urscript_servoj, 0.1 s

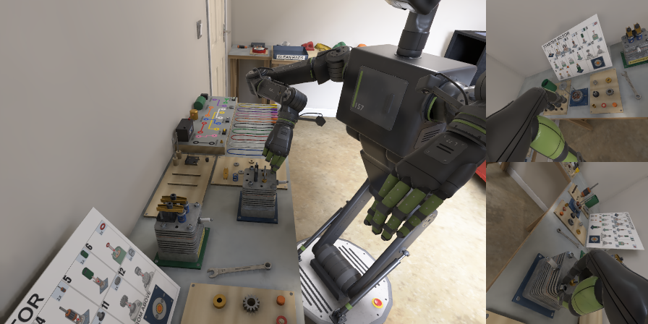R joints 61 48 -78 139 38 -74 31, 365 -89 130, 22 -15 -96, 59 81 1, 5, tips 15 33 124, 16 62 125, 6 45 63, -10 43 56, -22 41 51. L joints 54 71 -15 123 76 -102 37, 405 344 339, 0 0 -100, -100 0 0, 96, tips 15 12 123, 21 -106 124, 4 -106 125, -13 -107 122, -28 -104 102. Torso joints 446. Base. Camera 780 530 652, -36 -74 -56, -90 43 2
servoj([1.0699, 0.8445, -1.3623, 2.4309, 0.6576, -1.2830, 0.5453]) # right
rq_move(241) # right
set_thumb([0.015, 0.033, 0.124]) # right
set_index([0.016, 0.062, 0.125]) # right
set_middle([0.006, 0.045, 0.063]) # right
set_ring([-0.010, 0.043, 0.056]) # right
set_little([-0.022, 0.041, 0.051]) # right
servoj([0.9400, 1.2355, -0.2693, 2.1519, 1.3224, -1.7777, 0.6509]) # left
rq_move(0) # left
set_thumb([0.015, 0.012, 0.123]) # left
set_index([0.021, -0.106, 0.124]) # left
set_middle([0.004, -0.106, 0.125]) # left
set_ring([-0.013, -0.107, 0.122]) # left
set_little([-0.028, -0.104, 0.102]) # left
set_torso([0.446])
set_base([0.000, 0.000, 0.0000])

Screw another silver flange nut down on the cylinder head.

servoj([1.1894, 0.9578, -1.4415, 2.3473, 0.9870, -0.9538, 0.0637]) # right
rq_move(239) # right
set_index([0.016, 0.063, 0.125]) # right
set_little([-0.021, 0.041, 0.052]) # right
servoj([0.9513, 1.2300, -0.2733, 2.1468, 1.3222, -1.7858, 0.6489]) # left
set_torso([0.444])
